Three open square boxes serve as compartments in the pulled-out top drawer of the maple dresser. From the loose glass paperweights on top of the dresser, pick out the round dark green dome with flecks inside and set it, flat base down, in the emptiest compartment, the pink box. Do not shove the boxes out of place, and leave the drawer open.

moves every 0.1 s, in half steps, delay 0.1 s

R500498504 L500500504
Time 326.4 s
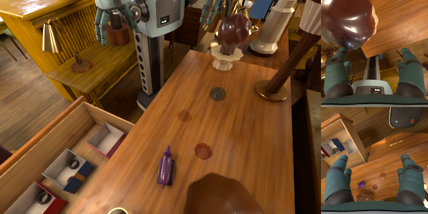C550 R463558381500600500576500565112t519434631i519566631m481566631r481434631e419524440 L560565431500600500424500435112t519566631i519434631m481434631r481566631e578525504

Rt500507503i500497502m500497502r500503502
Rt500532509i500484506m500484506r500516506
Rt500560506i500465509m500465509r500535509
Rt500580492i500456508m500456508r500544508
Rt500575477i500458503m500458503r500542503
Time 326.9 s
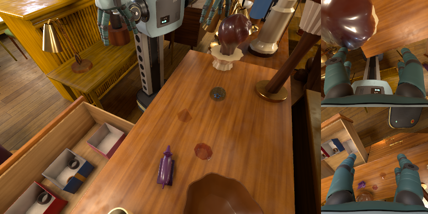C550 R463558381500600500576500565076t519462640i519553636m481553636r481447636e419524440 L560565431500600501424500435112t519566631i519434631m481434631r481566631e578525504

Rt500549477i500472500m500472500r500528500
Rt500524484i500485499m500485499r500515499
Rt500516489
Rt500510494i500485499m500496500r500502500
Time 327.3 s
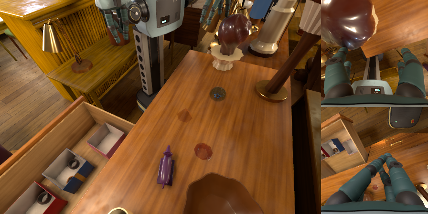C550 R463558381500600500576500565000t519521628i519531641m481514640r481486640e419524440 L560565431500600501424500435112t519566631i519434631m481434631r481566631e578525504

Rt500487506r500492500
Rt500489505
Rt500488505r500492500
Rt500483505r500491500
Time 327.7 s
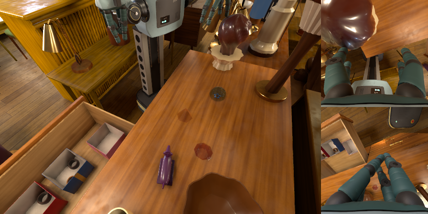C550 R463558381500600500576500565000t519513632i519525641m481511640r481483640e419524440 L560565431500600501424500435112t519566631i519434631m481434631r481566631e578525504

Rt500480506r500489500
Rt500478505r500488500
Rt500475504i500499500r500487499
Rt500476502r500487499
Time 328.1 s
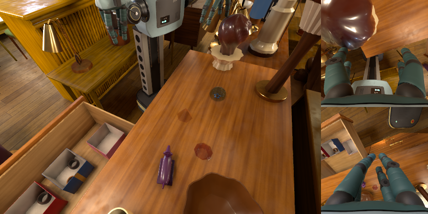C550 R463558381500600500576500565009t519492639i519517640m481510640r481472640e419524440 L560565431500600501424500435112t519566631i519434631m481434631r481566631e578525504

Rt500476500r500487498
Rt500477498r500486498
Rt500478496r500487497
Rt500477494r500486497
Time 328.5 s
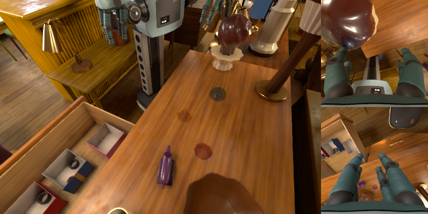C550 R463558381500600500576500565037t519463640i519517640m481510640r481458639e419524440 L560565431500600501424500435112t519566631i519434631m481434631r481566631e578525504

Rt500476492r500487496
Rt500475490r500487495
Rt500478489r500488495
Rr500488495
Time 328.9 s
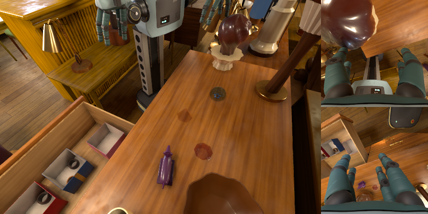C550 R463558381500600500576500565066t519435632i519517640m481510640r481443635e419524440 L560565431500600501424500435112t519566631i519434631m481434631r481566631e578525504

R501498506
Rr500495498
hold
R500498504
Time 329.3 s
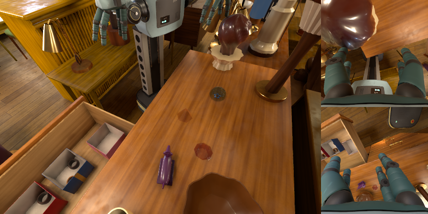C550 R463558381500600500576500565080t519421624i519517640m481510640r481432630e419524441 L560565431500600501424500435112t519566631i519434631m481434631r481566631e578525504

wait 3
R496502502500500498500
R490514499501500494500e481522492
R482530496501500488500e461548482
R481550492502498480500e446578473 L500498502
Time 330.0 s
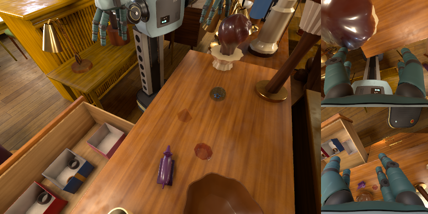C550 R462558381501600500576499565080t519421624i519517640m481510640r481431630e418525440 L560565431500600500424500435112t519566631i519434631m481434631r481566631e578525504

R491568489502494474500e441604460 L500498502
R515580487503488470500e451626447
R549582491501480470500e470638435
R585576496497474470500e495644425
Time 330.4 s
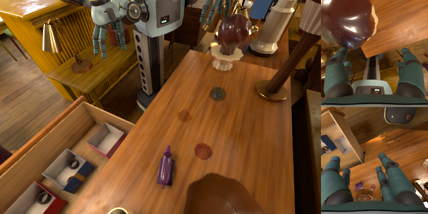C550 R461569379515599502573487567080t519421624i519517640m481510640r481431630e409541435 L560565431500600500424500435112t519566631i519434631m481434631r481566631e578525504

R612558502491468469500e520640419
R632538510487466471500e546626418
R635514519484466474500e564604422
R624500524484470478500e566576434
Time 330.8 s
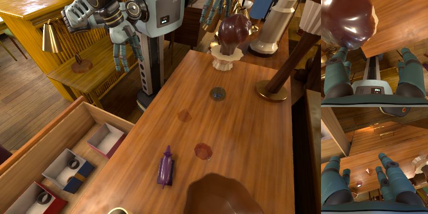C550 R478580378532595503557478579080t519421624i519517640m481510640r481431630e410565422 L560565431500600500424500435112t519566631i519434631m481434631r481566631e578525504

R600490525486476483500e557546453
R568488520489484489500
R535490513
hold
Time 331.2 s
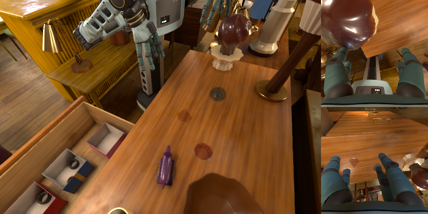C550 R496580381542591500542480589080t519421624i519517640m481510640r481431630e420575412 L560565431500600501424500435112t519566631i519434631m481434631r481566631e578525504

hold
hold
R502500502500500498500
R516506498502498496500
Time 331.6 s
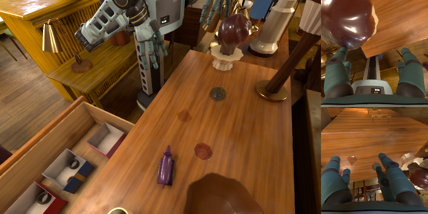C550 R498579382542591500541481589080t519421624i519517640m481510640r481431630e422576411 L560565431500600501424500435112t519566631i519434631m481434631r481566631e578525504

R542518486507494493500e532514481
R577532473513490489500e559522467
R618546467515484489500e588518456
R654558468513480493500e619516451
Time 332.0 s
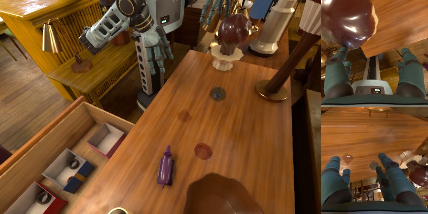C550 R506583379546588507536474590080t519421624i519517640m481510640r481431630e426578409 L560565431500600500424500435112t519566631i519434631m481434631r481566631e578525504

R683566479504476500500e641498453
R694566490493474507500e656480462
R687560497480474516500e659458477
R663546499468478519500e647444492 Le499502494
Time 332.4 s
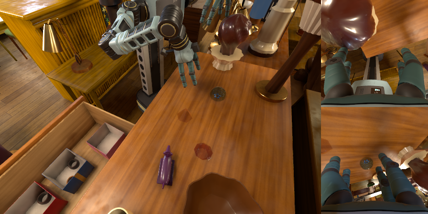C550 R536594375543589517523471593080t519421624i519517640m481510640r481431630e449579401 L560565431500600501424501435112t519566631i519434631m481434631r481566631e578525504

R631530496462482521500e624438506
R595514491462488517500e597442511
R561504490471492511500
R531498493481496506500
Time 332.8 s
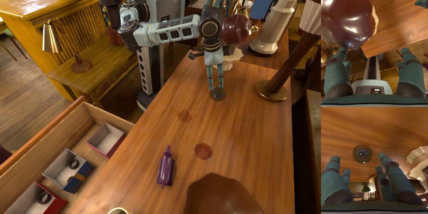C550 R558600373531595503514492599080t519421624i519517640m481510640r481431630e471569400 L560565431500600501424500435112t519566631i519434631m481434631r481566631e578525504

hold
hold
hold
hold
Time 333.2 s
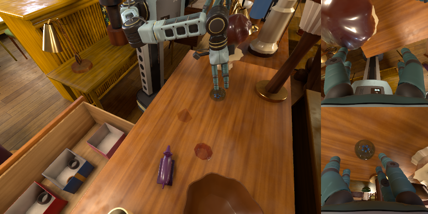C550 R560600372529596498513498599080t519421624i519517640m481510640r481431630e475566401 L560565431500600501424500435112t519566631i519434631m481434631r481566631e578525504

R501514506
R503532508
R508552505
R512560501
R516564498
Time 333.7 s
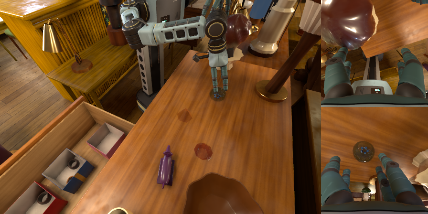C550 R561604373529596498513498599080t519421624i519517640m481510640r481431630e475568401 L560565431500600500424500435112t519566631i519434631m481434631r481566631e578525504

R516562496498502500500
R514554495
R510542497
R506524499
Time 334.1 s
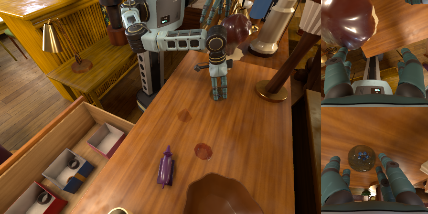C550 R564615372529596498514498599080t519421624i519517640m481510640r481431630e477573402 L560565431500600501424500435112t519566631i519434631m481434631r481566631e578525504

hold
hold
hold
Rt500511506r500501500
Rt500512506r500502500
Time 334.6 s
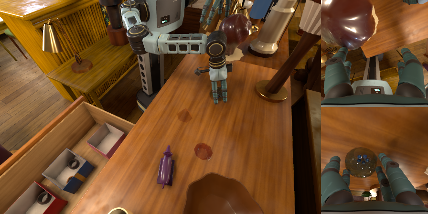C550 R565618371529596497514498599080t519421624i519517640m481510640r481431630e478574402 L560565431500600500424500435112t519566631i519434631m481434631r481566631e578525504

Rt500518508r500510504
Rt500518506r500510504
Rt500518505r500511503
Rt500519504r500511503
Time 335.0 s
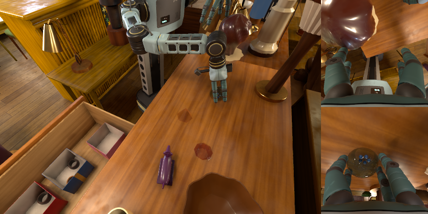C550 R564618371529596497514498599065t519436632i519517640m481510640r481438633e478574402 L560565431500600501424500435112t519566631i519434631m481434631r481566631e578525504

Rt500519503i500497500r500510502
Rt500519503i501495500m499496499r500510502
Rt499519502i502492499m498494499
Rt499519502i503489499m497492498r500506500
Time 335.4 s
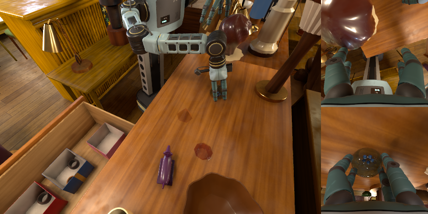C550 R564618371529596497514499599062t519445634i519524641m481516641r481449635e478574402 L560565431500600500424500435112t519566631i519434631m481434631r481566631e578525504

Rt499519502i504488499m497490498r500504500
Rt498519501i505486498m496488498r500504500
hold
R500498502
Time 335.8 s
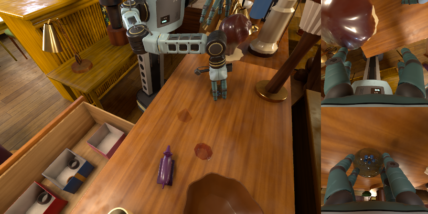C550 R564618371529596497514498599062t519448634i519526641m481519641r481454636e478574402 L560565431500600501424500435112t519566631i519434631m481434631r481566631e578525504

R496478502
R486454499
R462428494500502500500
R437414490500504500500
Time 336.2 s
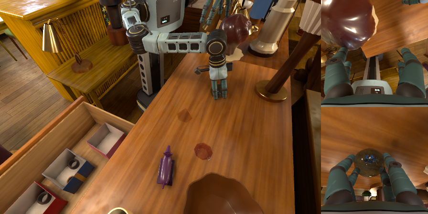C550 R564616371529596498514498599060t518450634i519526641m481520641r481456636e477573402 L560565431500600501424500435112t519566631i519434631m481434631r481566631e578525504

R407416483500508500500
R390426478500510500500
R378442474500512502500
R372454472500512502500
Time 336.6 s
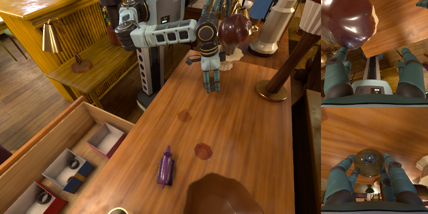C550 R551602368530595496518498598060t518450634i519526641m481520641r481456636e466569400 L560565431500600500424500435112t519566631i519434631m481434631r481566631e578525504

R370462474500514502500
R368468474500514502500
R366474473502514502500
R366480471502514502500
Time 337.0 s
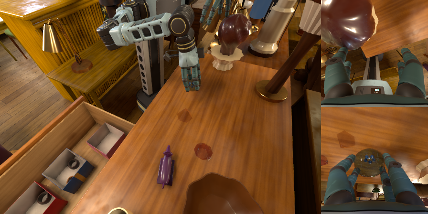C550 R529596363529596494526499597060t518450634i519526641m481520641r481456636e449568401 L560565431500600501424500435112t519566631i519434631m481434631r481566631e578525504

R364484471500516502500
R364488471500516502500
R364490473500516500500
R366494473500516500500
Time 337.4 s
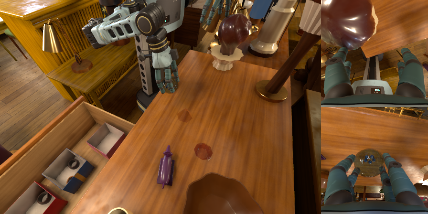C550 R506593357528596492534498594060t518450634i519526641m481520641r481456636e433568405 L560565431500600501424500435112t519566631i519434631m481434631r481566631e579525504

R366498471500518502500
R366500471500516502500
R366504471500516502500
R366508473500516500500
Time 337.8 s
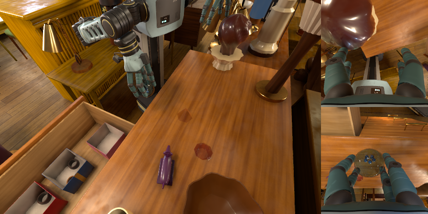C550 R483593352527596489543498590060t518450634i519526641m481520641r481456636e421569412 L560565431500600501424500435112t519566631i519434631m481434631r481566631e579525504

R368512474498516502500
R368516474498514502500
R370524474498514502500
R372532474500514500500
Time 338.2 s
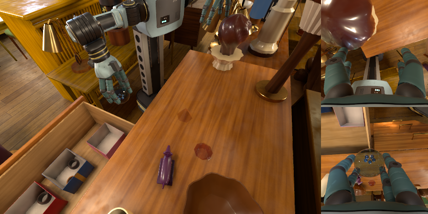C550 R460596346526596487551498586060t518450634i519526641m481520641r481456636e413569418 L560565431500600501424500435112t519566631i519434631m481434631r481566631e579525504

R376546474500512500500
R386558477498512500500
R407572481498510502500e485508513
R431584487498508502500e489510511
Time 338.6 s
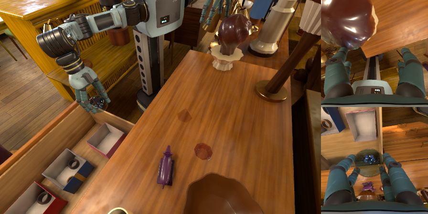C550 R438604341526596485557497582060t518450634i519526641m481520641r481456636e409569423 L560565431500600500424500435112t519566631i519434631m481434631r481566631e579525504

R460594494500506502500e493510505
R482602500e496508502
R496604502502502502500e502508496
R500604502502500500500
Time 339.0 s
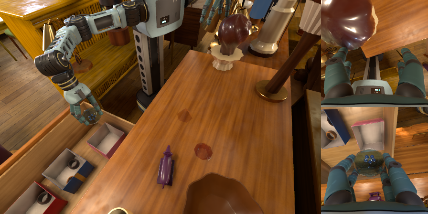C550 R429620339525596484560497580060t518450634i519526641m481520641r481456636e407571424 L560565431500600500424500435112t519566631i519434631m481434631r481566631e579525504

R502604502504500500500
R502598500504500498500
R502582500504500500500
R504562502504500500500
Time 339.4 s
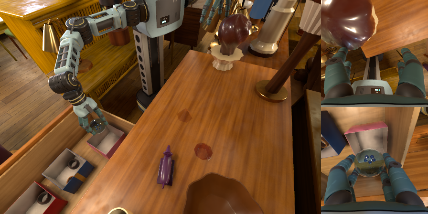C550 R429638339525596487560495580060t518450634i519526641m481520641r481456636e409572422 L560565431500600500424500435112t519566631i519434631m481434631r481566631e579525504

R504536502
R502514504
hold
hold
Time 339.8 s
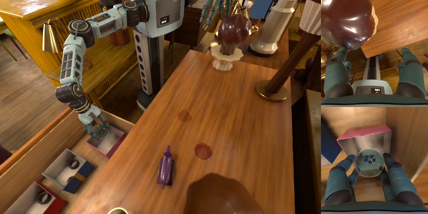C550 R430647339525596489560494580060t518450634i519526641m481520641r481456636e412574419 L560565431500600501424500435112t519566631i519434631m481434631r481566631e579525504

hold
hold
R502494502
hold
R502494502
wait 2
R497512506502504498500
R497530508504508498500
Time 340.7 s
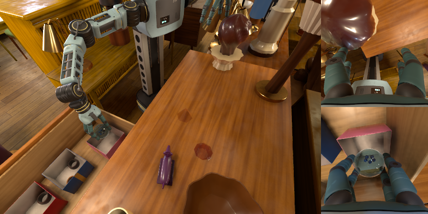C550 R430647339525596489560494580060t518450634i519526641m481520641r481456636e412574419 L560565431500600501424500435112t519566631i519434631m481434631r481566631e579525504

R497550508504510498500
R500558504504508498500
R504560500504506498500
R506560499504504498500
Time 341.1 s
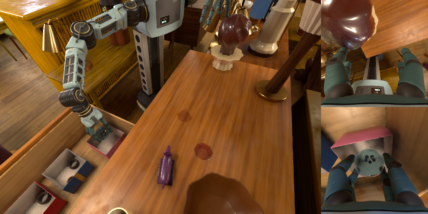C550 R429655339526596490564491577060t518450634i519526641m481520641r481456636e414576417 L560565431500600501424500435112t519566631i519434631m481434631r481566631e579525504

R508560497500500500500
R508560499496496502500
R508556501490492503500
R506548503486492505500
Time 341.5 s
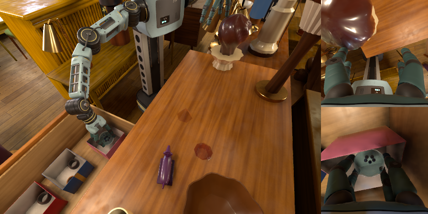C550 R431666338527596491564489576060t518450634i519526641m481520641r481456636e420581413 L560565431500600500424500435112t519566631i519434631m481434631r481566631e579525504

R506536503486492505500
R504522502487496505500
R502510502
hold
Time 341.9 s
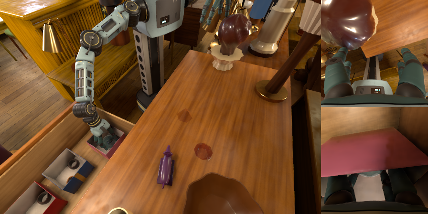C550 R432674338525596485561496579060t518450634i519526641m481520641r481456636e420583413 L560565431500600501424500435112t519566631i519434631m481434631r481566631e579525504

hold
hold
Rt500500501i500499500m500499500r500494500
Rt500498501i500499500m500499500r500490498
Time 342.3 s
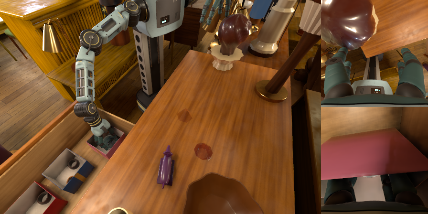C550 R432674338525596484561498580060t518450634i519526641m481520641r481456636e420583413 L560565431500600500424500435112t519566631i519434631m481434631r481566631e578525504

Rt500500502r500489498
Rt500501502i500499500m500499500
Rt500499501r500497500
Rt499495500
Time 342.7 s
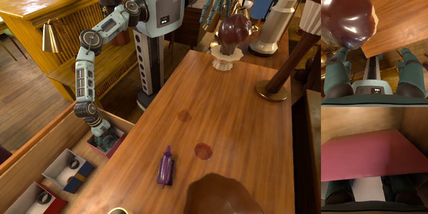C550 R432674338525596484561498579064t518447636i519527641m481520641r481446634e420583413 L560565431500600501424500435112t519566631i519434631m481434631r481566631e578525504

Rt499490497
Rt500496498
hold
Rt500502500
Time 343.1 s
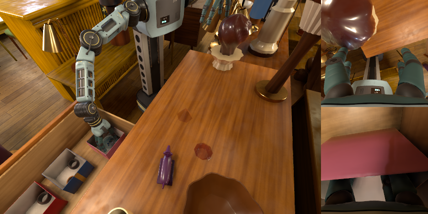C550 R432674338524596484561498579071t517439634i519527641m481520641r481445635e420583413 L560565431500600500424500435112t519566631i519434631m481434631r481566631e578525504

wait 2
R502494504
R503492506
hold
R504496504
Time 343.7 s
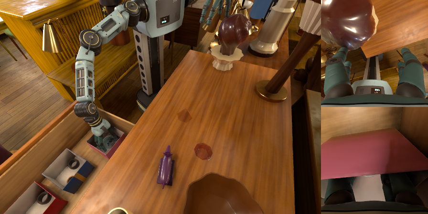C550 R432674338524596484561498579069t517441634i519527641m481520641r481445635e420582414 L560565431500600501424500435112t519566631i519434631m481434631r481566631e578525504

Rt501498499r500500499
Rt501495498r500496498
Rt501493497
Rt500494498r500496498
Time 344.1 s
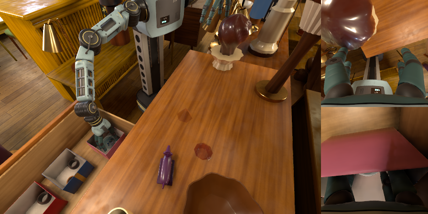C550 R432674338524596484561498579072t518439633i519526641m481519641r481444634e419582414 L560565431500600501424500435112t519566631i519434631m481434631r481566631e578525504

R500492502502500500500t500495498r500496498
R496474502510504497500
R492454503516506496500r500499499
R488436503516508496500r500500499
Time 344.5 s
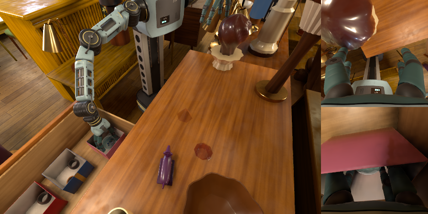C550 R432672338525596487562495579077t518433631i519526641m481519641r481440632e420582414 L560565431500600501424500435112t519566631i519434631m481434631r481566631e578525504

R487426505512508497500
R489422507504504498500r500502500
R491418509498498500500r500503500
R493412509494494501500
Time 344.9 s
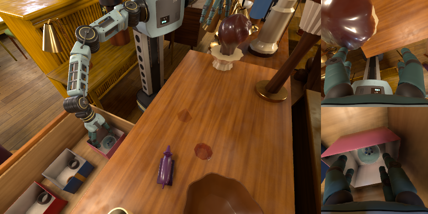C550 R430660339526596491564489576078t518432630i519526641m481519641r481441631e418579414 L560565431500600501424500435112t519566631i519434631m481434631r481566631e578525504

R495404510492492503500r500503500
R497390510490492503500
R497380508490494503500
R497374506492498501500
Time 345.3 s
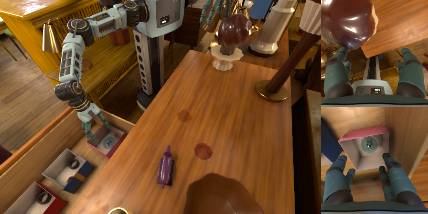C550 R429643340525596487561495579078t518432630i519526641m481519641r481444631e410573421 L560565431500600501424500435112t519566631i519434631m481434631r481566631e578525504

R499374506494500501500
R499380506
R502390504498498500500
R502412502
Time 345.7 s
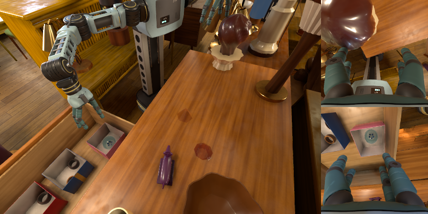C550 R428622340524596484561498579078t518432630i519526641m481519641r481444631e406570426 L560565431500600501424500435112t519566631i519434631m481434631r481566631e578525504

R502438502
R502466502
hold
hold
